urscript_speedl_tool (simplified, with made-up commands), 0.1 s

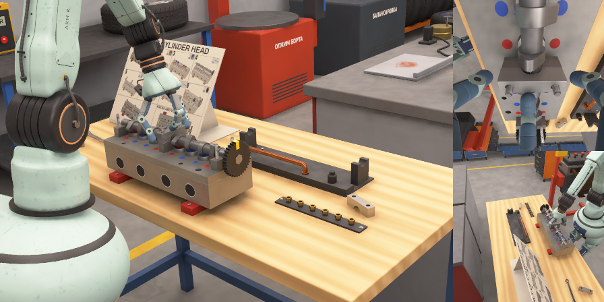R -157 501 1379, 25 94 -22, 94 -18 28, 69, tips 0 -58 147, 53 35 146, 6 -4 134. Base. Camera 655, -2 38 92, 100 6 0

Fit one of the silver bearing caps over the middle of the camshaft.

speedl(in_tool([-0.003, 0.002, -0.017, 0.00, 0.00, 0.00]), a=5)
rq_move(133)
set_thumb([0.000, 0.000, 0.000])
set_index([0.000, 0.000, 0.000])
set_middle([0.005, 0.017, -0.005])
set_base([0.000, 0.000, 0.00])
